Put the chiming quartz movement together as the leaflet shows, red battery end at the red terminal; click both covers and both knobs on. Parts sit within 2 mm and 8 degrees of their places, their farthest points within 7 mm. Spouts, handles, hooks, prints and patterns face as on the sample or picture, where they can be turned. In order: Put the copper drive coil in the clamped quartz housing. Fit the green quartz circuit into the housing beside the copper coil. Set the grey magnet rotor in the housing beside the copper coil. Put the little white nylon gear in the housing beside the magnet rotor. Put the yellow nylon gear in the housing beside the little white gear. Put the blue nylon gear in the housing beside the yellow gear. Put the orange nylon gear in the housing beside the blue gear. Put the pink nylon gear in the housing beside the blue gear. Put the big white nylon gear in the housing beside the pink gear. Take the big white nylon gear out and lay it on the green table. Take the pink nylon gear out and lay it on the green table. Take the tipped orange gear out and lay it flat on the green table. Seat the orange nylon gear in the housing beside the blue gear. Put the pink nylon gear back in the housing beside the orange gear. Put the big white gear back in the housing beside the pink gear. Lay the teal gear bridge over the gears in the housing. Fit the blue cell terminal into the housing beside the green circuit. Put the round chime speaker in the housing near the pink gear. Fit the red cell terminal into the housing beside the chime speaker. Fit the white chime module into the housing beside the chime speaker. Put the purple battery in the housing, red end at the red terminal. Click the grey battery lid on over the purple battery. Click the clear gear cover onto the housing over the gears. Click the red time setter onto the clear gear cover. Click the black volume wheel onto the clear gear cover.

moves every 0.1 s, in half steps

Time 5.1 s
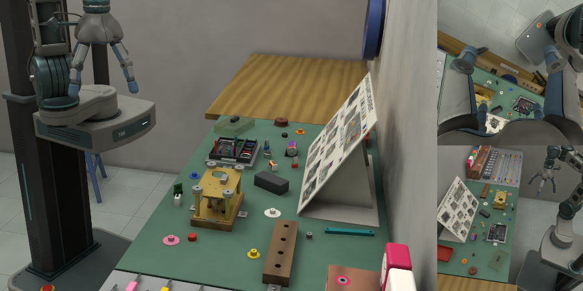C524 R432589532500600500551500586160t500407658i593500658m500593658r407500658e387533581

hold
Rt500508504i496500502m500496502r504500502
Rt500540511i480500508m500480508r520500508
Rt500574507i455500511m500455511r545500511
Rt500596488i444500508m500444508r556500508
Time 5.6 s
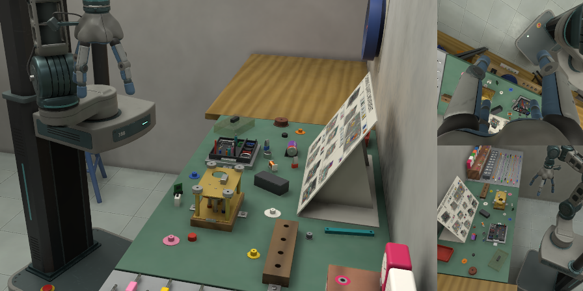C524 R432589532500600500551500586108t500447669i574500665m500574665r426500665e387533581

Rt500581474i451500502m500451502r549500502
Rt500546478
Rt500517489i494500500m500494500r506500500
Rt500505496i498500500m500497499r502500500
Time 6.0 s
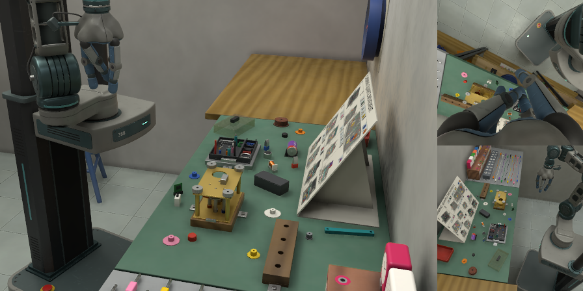C524 R432589532500600500550500586000t500522648i529500668m500533669r471500668e387533581

Rt500499500i492500493m500491493r508500493
Rt500488506i490500478m500486476r510500478
Rt500484508i490500462m500487462r510500462
Rt500484508i499500464m500492465r501500464
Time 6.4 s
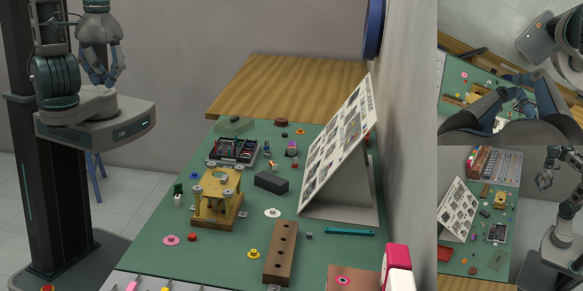C524 R432589532500600500550500586000t500515650i518500649m500529654r482500649e387533581

Rt500488505i503500476m500489473r497500476
Rm500499486
Rt500494502
Rt500494502i499500499m500500498r499500498
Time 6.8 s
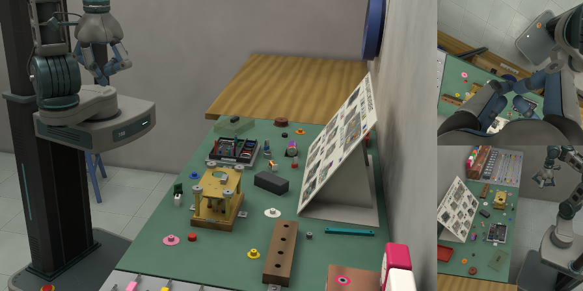C524 R432589532500600500550500586000t500503656i520500625m500520626r480500625e387533581

Rt500489501i494500502m500494502
Rt500490501
Rt500490500i494500502m500494502
Rt500490499i494500502m500494502
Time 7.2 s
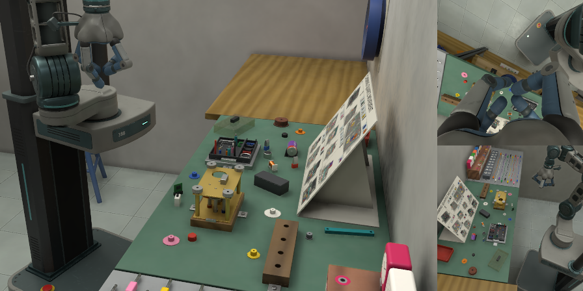C524 R432589532500600500550500586005t500490657i515500627m500515628r479500624e387533581

Rt500490499i493500500m500494502
Rt500486500i492500498m500494502
Rt500488501i492500496m500497503
Ri491500495m500499504
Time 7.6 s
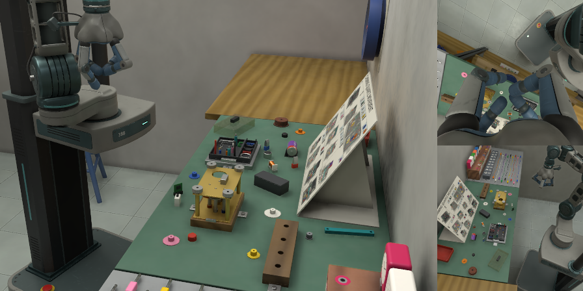C524 R432589532500600500550500586017t500475657i509500629m500511632r479500624e387533581

Ri491500494m500500504
Ri491500494m500500504
Rt500499500i491500493m500500504
Ri492500494m500500504
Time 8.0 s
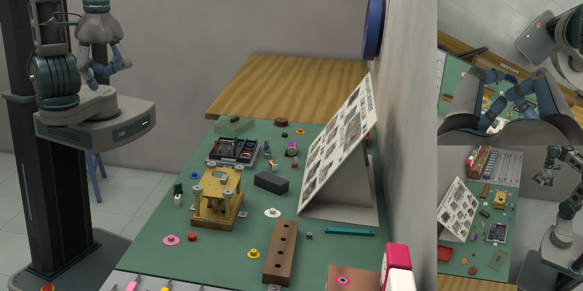C524 R432589532500600500550500586022t500472657i500500623m500513638r479500624e387533581

Ri492500493m500502504
Ri492500493m500503505 B499500499
Ri493500493m500503505 B495500491
Ri493500493m500503505 B487500477
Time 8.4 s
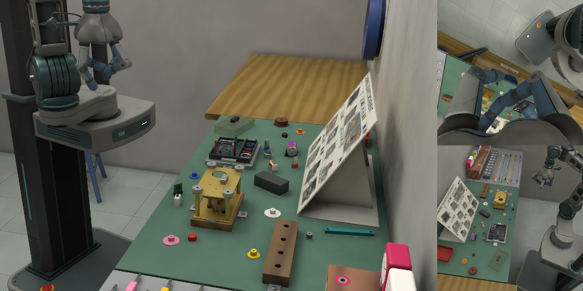C524 R431590532500600500551500586025t500471657i493500618m500516644r478500625e386533582

Ri493500492m500504505 B479501460
Ri493500492m500504505 B472501447
R497500500i493500491m500505504 B466502438
R497500500i493500491m500505504 B462502433
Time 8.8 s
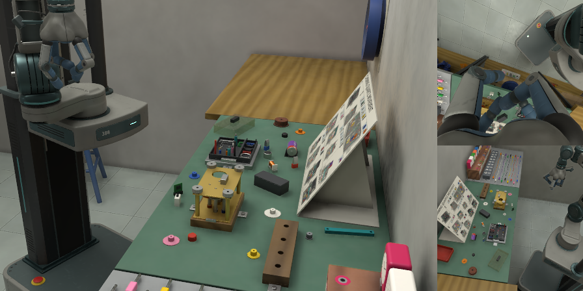C524 R408590534500600500563500577030t500471657i487500612m500521650r475500627e371533590

Ri494500492m500505504 B460503429
Ri494500493m500504504 B460503429
Ri494500493m500504504 B463503433
Ri495500493m500505504 B467502442
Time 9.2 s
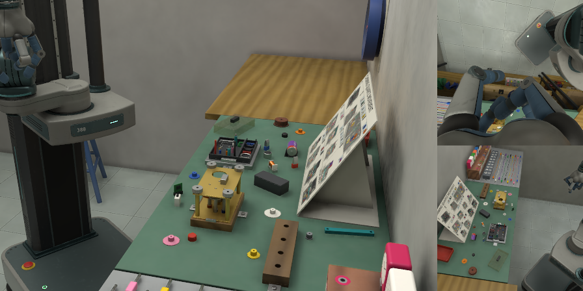C524 R375589543500600500579500562036t500471657i480500603m500526655r479500625e351533605

B472501453
B479501465
R503500499 B488501478
B497500492
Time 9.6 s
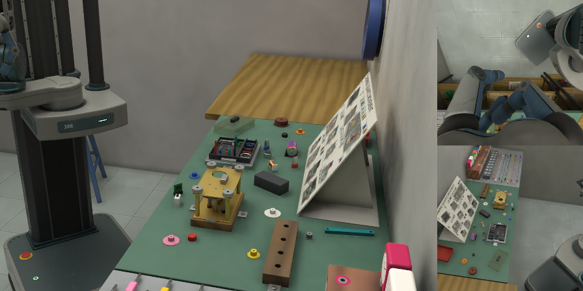C524 R358589551500600500585500553039t500471657i477500599m500530657r479500624e341533616

R505500497 B509500500
B522500500
B535500499
B546500498
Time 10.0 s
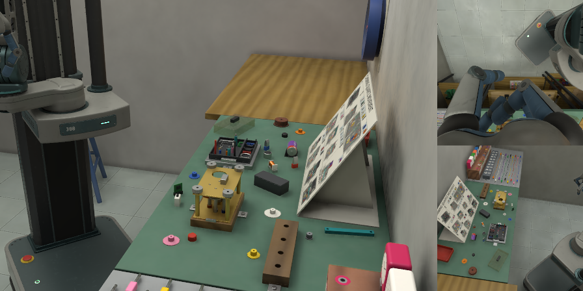C524 R363589544500600500585500553039t500471657i477500598m500530657r479500624e346533609

B555500498
B560500497
B561500498
B560500498
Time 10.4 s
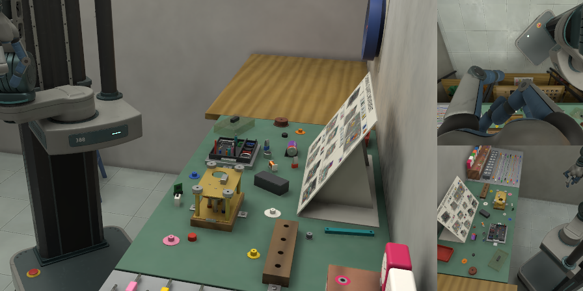C524 R376589522500600500585500552039t500471657i477500598m500530657r479500624e359533587

B555500498
B548500499
B537500499
B525500500
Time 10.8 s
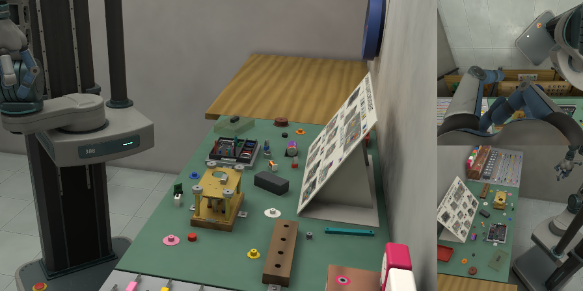C524 R387590504500600500585500552039t500471657i477500598m500530657r479500624e370533569

B512500500
B504500505
B503500515
B506500528
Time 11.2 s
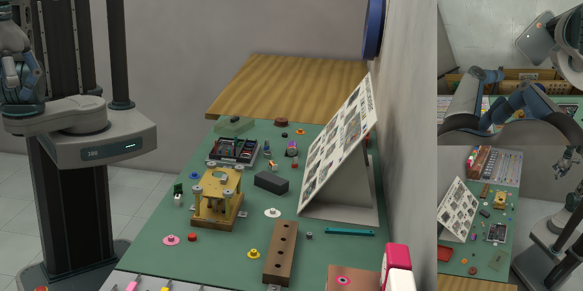C524 R390589501500600500585500553039t500471657i477500598m500530657r479500624e373533566

B510500540
R503500499 B514501549
B516501558
B518501564
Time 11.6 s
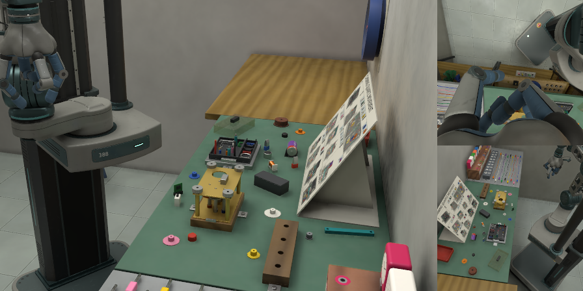C524 R408590496500600500576500565039t500471657i477500598m500530657r479500624e381533558

B519501569
R502500501 B521502574
B522502577
B522502576
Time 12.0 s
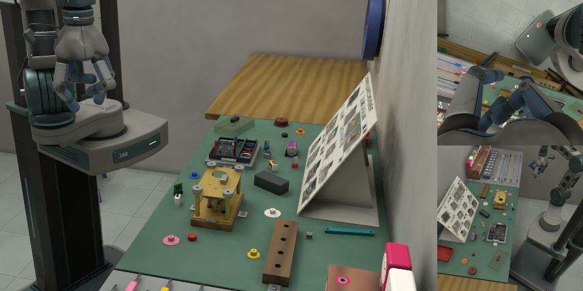C524 R436590495500600500560500580039t500471657i477500598m500530657r479500624e396533549

B521502574
B520502572
B519501567
B517501560
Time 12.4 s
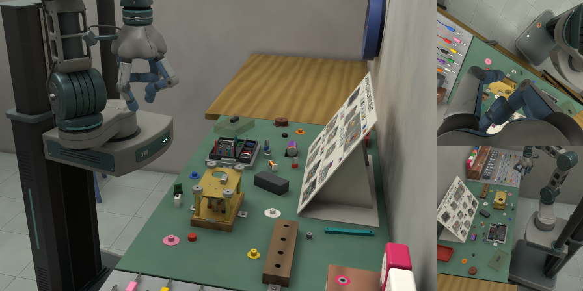C524 R463590499500600500541500591039t500471657i477500598m500530657r479500624e412533543

B515501553
B513501545
B510501534
R497500499 B506501522
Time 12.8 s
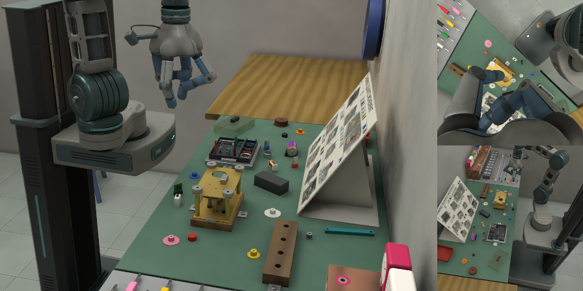C524 R480590505500600500527500596039t500471657i477500598m500530657r479500624e423533541

B502501511
hold
R499500498
hold
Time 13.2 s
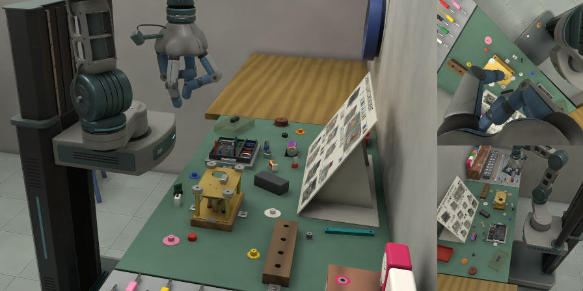C524 R481589505500600500526500597039t500471657i477500598m500530657r479500624e424533541

hold
hold
R508508507500498500500e518508531 B500500500
R520516516500496500500e539516565
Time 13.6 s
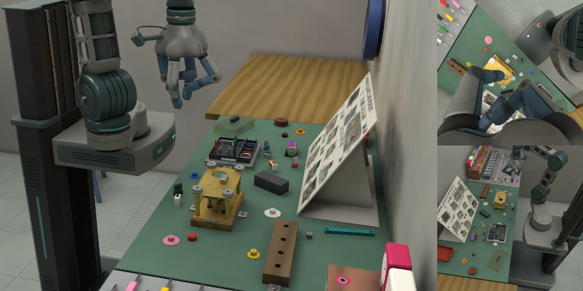C524 R482591506500600500525500597039t500471657i477500598m500530657r479500624e426534543

R534526527500494500500e556526592
R535528533500492500500e569530606
R535532538498490501500e567526598
R546538550498486501500e535518558
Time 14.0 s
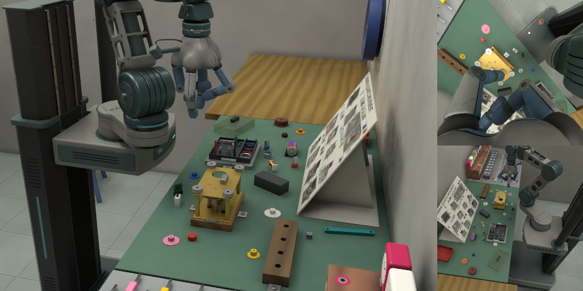C524 R490598512500600501519499598039t500471657i477500598m500530657r479500624e438538561

R552546560498482501500e510508522
R557554557498480501500
R562558557500478500500
R564558556500476500500
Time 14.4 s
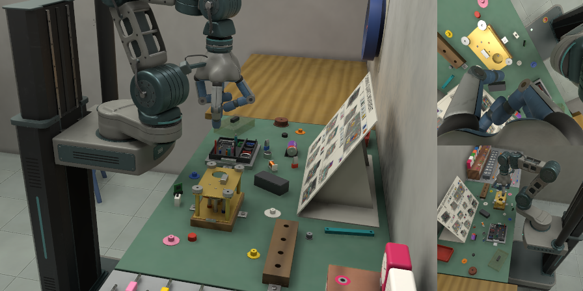C524 R502609524499600500504500600039t500471657i477500598m500530657r479500624e441539563

R561558555499476498500
R561558555499474498500
R559558556501474497500
R559558556502476499500
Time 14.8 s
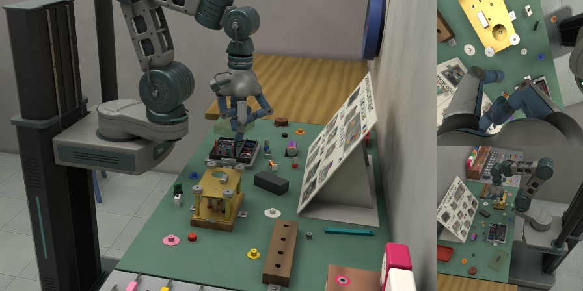C524 R515622536499600500486500599039t500471657i477500598m500530657r479500624e449536560

R561558555502476499500
R562558557501476497500
R562558557501478497500
R562556557501480497500
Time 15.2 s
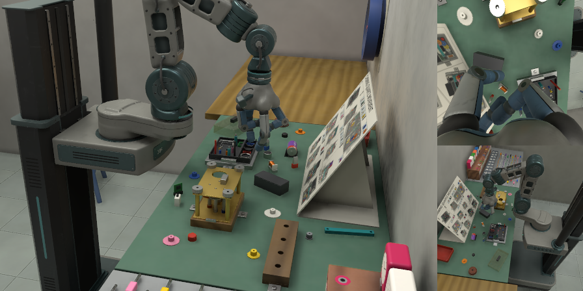C524 R527634547499600500470500595039t500471657i477500598m500530657r479500624e464533558

R564554556501482497500
R555548549501486497500
R546542541501490497500
R532534528502492499500
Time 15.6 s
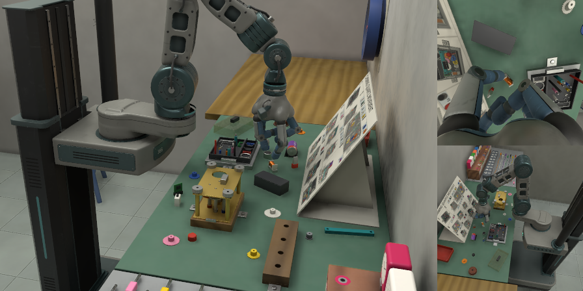C524 R538644557500600500461500592039t500471657i477500598m500530657r479500624e481533560

R521524518
R511514508501498497500
R504506503
hold
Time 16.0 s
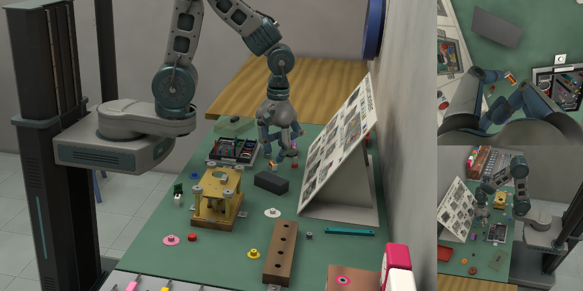C524 R540646559500600500459500591039t500471657i477500598m500530657r479500624e486534561

R500500500500500500500
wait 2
R497506502500502500500
R495512503500504500500
R497518502500508500500
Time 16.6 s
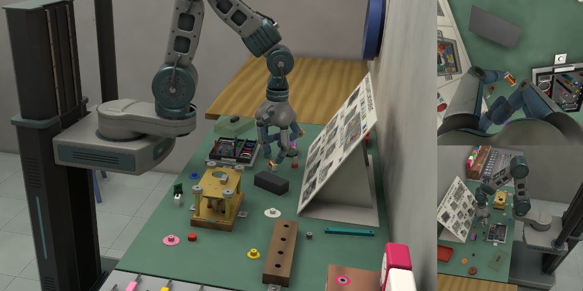C524 R540648559500600500460500592039t500471657i477500598m500530657r479500624e486534561

R498518501500510500500
R498520501500510500500
R498520501500510500500
R499520498500508500500
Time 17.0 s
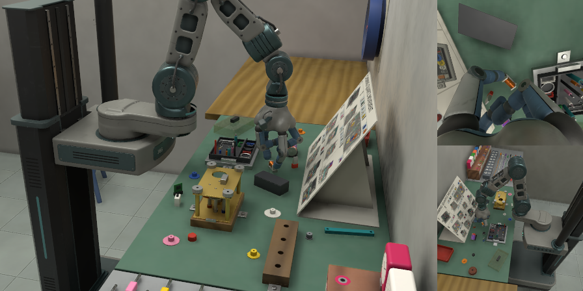C524 R539652559500600500467500594039t500471657i477500598m500530657r479500624e489534561

R499520498500508500500
R500518500500508500500
R500516500500506500500
hold
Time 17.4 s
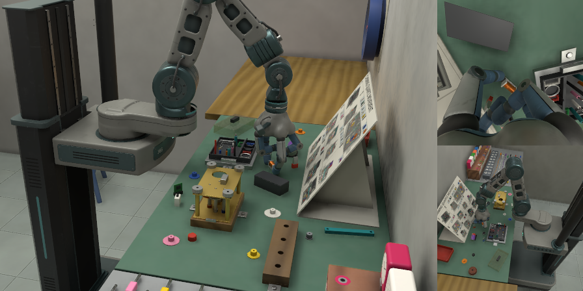C524 R539656559500600500472500596039t500471657i477500598m500530657r479500624e493535561

hold
Rm500501500
hold
Rt500500501m500502500
R500502500m500502501
R500506500
Rt500499501m500499500
R501508502
Rt500498501m500498500
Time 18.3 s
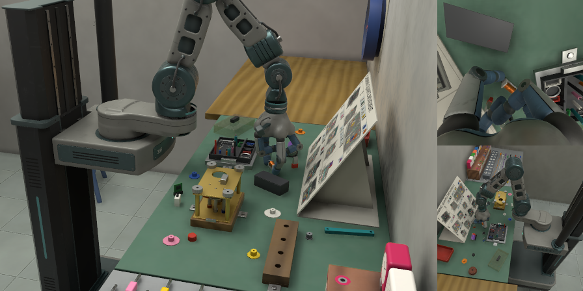C524 R539656559500600500472500596040t500472658i477500598m500531657r479500624e493535561

Rt500497500
Rm500497500
R500506500t500497500
R502500499
R502494499
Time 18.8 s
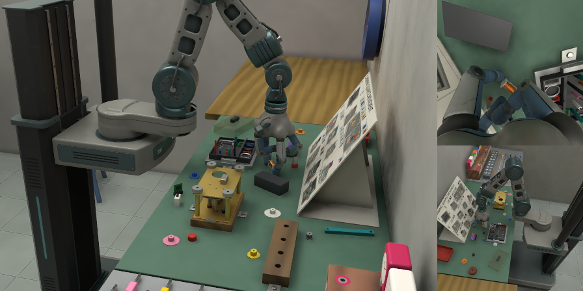C524 R539656559500600500472500596040t500470657i477500598m500529657r479500624e493535561

R500488500t500503500m500503500
R500484500t500503500m500502500
R500488500t500502500
hold
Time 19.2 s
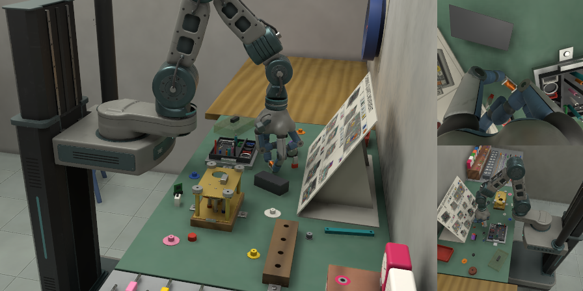C524 R539653559500600500472500596039t500472657i477500598m500530657r479500624e491535562

hold
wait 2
Rt500506500m500494500
hold
hold
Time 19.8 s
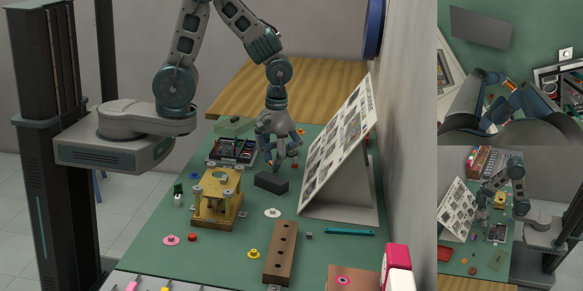C524 R539653559500600500472500596029t500477658i477500598m500526658r479500624e491535562

hold
Rm500497500
Rt500502500m500496500
Rt500503499m500495499
hold
R500500500t500504498m500495498
Rm500495497
hold
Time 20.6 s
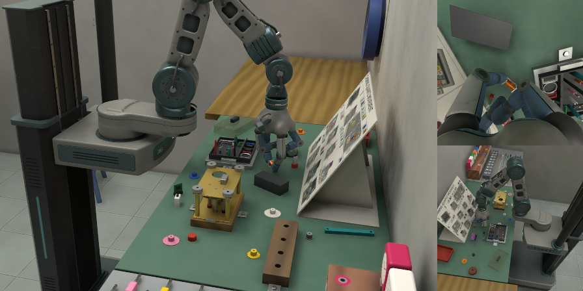C524 R539653559500600500472500596027t500478657i477500598m500525658r479500624e491535562

hold
R499486503500508500500
R496472505500516500500
R486456512500530500500
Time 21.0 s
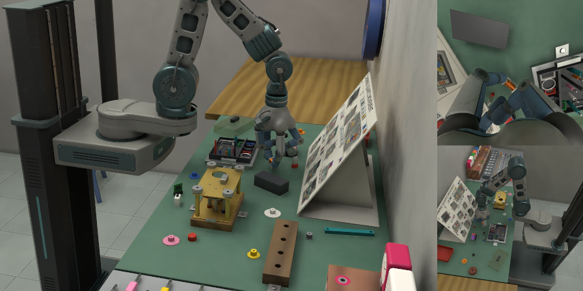C524 R539650560500600500477500597027t500478657i477500598m500525657r479500624e488534562

R478448522500544500500
R472446527500554500500
R470448528498560501500
R467456530499564503500e439502534
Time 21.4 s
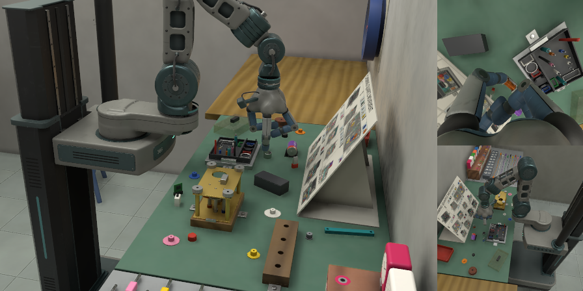C524 R534639565500600499514500599027t500478657i477500598m500525657r479500624e475533566

R464464534499566503500
R461474536501566502500
R461482533500562500500
R470490524499546503500
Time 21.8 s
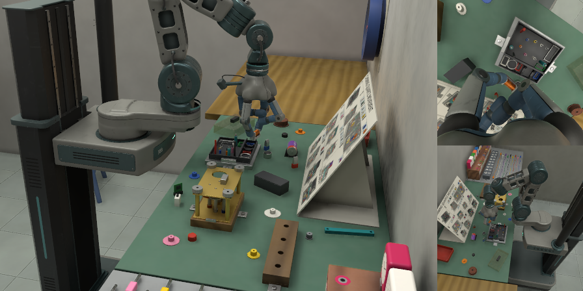C524 R526633572500600500557500582027t500478657i477500598m500525657r479500624e462534573

R482494517499530503500
R488498511501524502500e488502500
R488498511500522500500e489502460
R485498511500520500500e491500431
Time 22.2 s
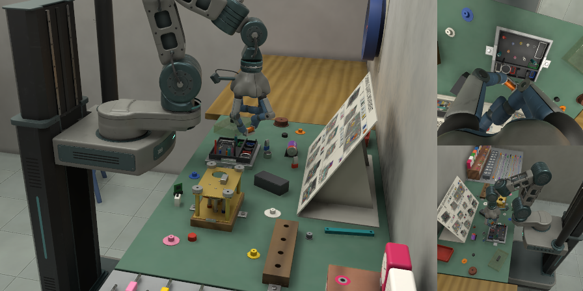C524 R522633575499600499573501569027t500478657i477500598m500525657r479500624e459535572

R483498510501522502500e495500434
R474500519501536502500e495500434
R468502532501552502500e499498434
R462506538501562502500e505496440
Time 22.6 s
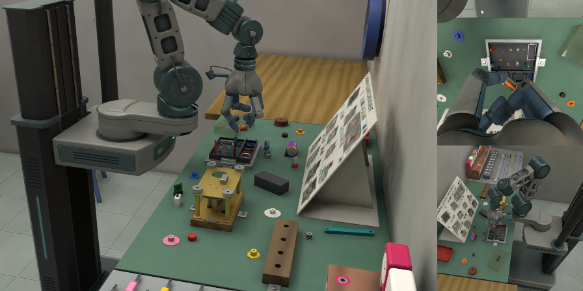C524 R517633579498600499588502548027t500478657i477500598m500525657r479500624e458535557

R460510543503564501500e510496453
R466518549502564499500e521496472
R474526551501562502500e534492495
R484534548501554502500e542492513
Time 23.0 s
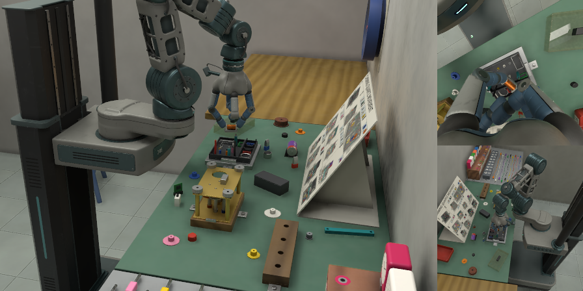C524 R510636589498600500600502504027t500478657i477500598m500525657r479500624e462534551

R490538543503546501500e541492523
R493534529503534501500e533494523
R497530515503522501500e526498518
R501518506502512499500e515500510
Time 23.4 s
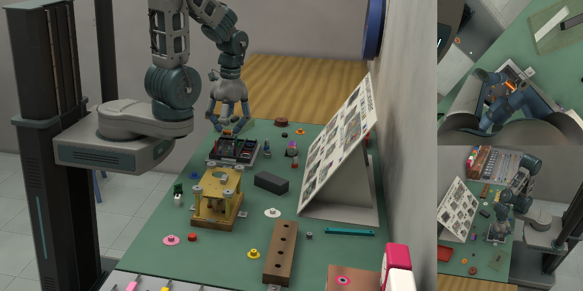C524 R509644595498600501598503479027t500478657i477500598m500525657r479500624e470533556

R501508502e506500503
R500502500500502500500e503500498
Re503500496
hold
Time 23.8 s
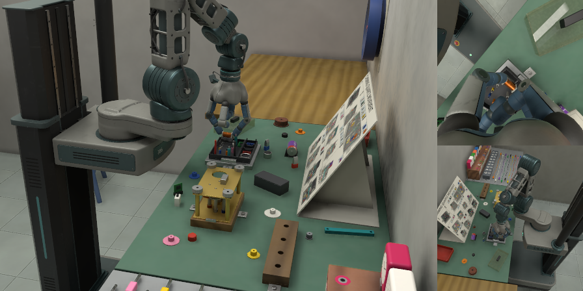C524 R509645596498600501597502476027t500478657i477500598m500525657r479500624e471533556

hold
hold
R497506504
R495512507498500501500
